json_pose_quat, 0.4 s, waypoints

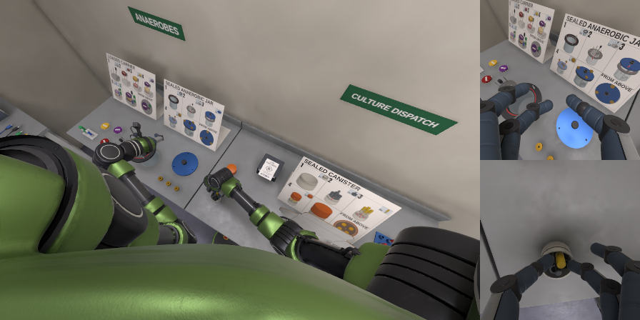R 332 179 875, -9 -9 -99, -27 -96 11, 33, tips 0 -17 146, 12 49 146, -12 17 147. L 454 473 1148, 72 30 -62, 30 -95 -10, 33, tips 0 17 145, 12 -49 146, -12 -16 147. Base. Camera 94 13 1789, 44 8 -89, 18 -98 0
{"right": {"position": [0.332, 0.179, 0.875], "rotation": [0.052, 0.988, -0.139, -0.037], "gripper": 0.033, "thumb": [0.000, -0.017, 0.146], "index": [0.012, 0.049, 0.146], "middle": [-0.012, 0.017, 0.147]}, "left": {"position": [0.454, 0.473, 1.148], "rotation": [0.110, -0.893, -0.119, -0.420], "gripper": 0.033, "thumb": [0.000, 0.017, 0.145], "index": [0.012, -0.049, 0.146], "middle": [-0.012, -0.016, 0.147]}, "base": [0.000, 0.000, 0.000]}

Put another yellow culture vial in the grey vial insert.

{"right": {"position": [0.332, 0.166, 0.904], "rotation": [0.053, 0.988, -0.139, -0.038], "gripper": 0.036, "thumb": [0.000, -0.020, 0.147], "index": [0.012, 0.050, 0.147]}, "left": {"position": [0.455, 0.473, 1.148], "rotation": [0.113, -0.894, -0.116, -0.419], "gripper": 0.032, "thumb": [0.000, 0.016, 0.146], "index": [0.012, -0.050, 0.147], "middle": [-0.012, -0.015, 0.146]}}
